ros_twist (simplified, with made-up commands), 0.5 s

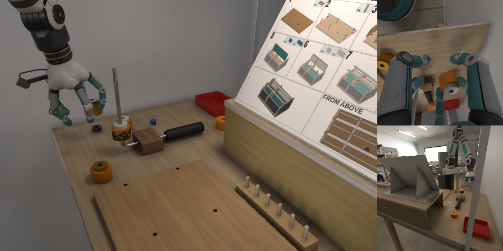R 552 -11 112, 21 -6 -98, 95 -24 22, 77, tips 0 -46 147, 44 -14 147, 28 38 147, -28 38 146, -44 -14 147. Base. Camera -90 -503 455, 85 26 -45, 29 -96 0

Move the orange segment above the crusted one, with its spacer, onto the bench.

twist: {linear: {x: 0.005, y: 0.017, z: -0.128}, angular: {x: 0.01, y: 0.01, z: 0.02}}
gripper: {position: 0.062}
thumb: {thumb_x: 0.000, thumb_y: 0.000, thumb_z: 0.000}
index: {index_x: 0.000, index_y: 0.000, index_z: 0.000}
middle: {middle_x: -0.002, middle_y: 0.000, middle_z: -0.002}
ring: {ring_x: 0.002, ring_y: -0.001, ring_z: 0.000}
little: {little_x: 0.000, little_y: 0.000, little_z: 0.000}
cmd_vel: {linear: {x: 0.000, y: 0.000}, angular: {z: 0.000}}
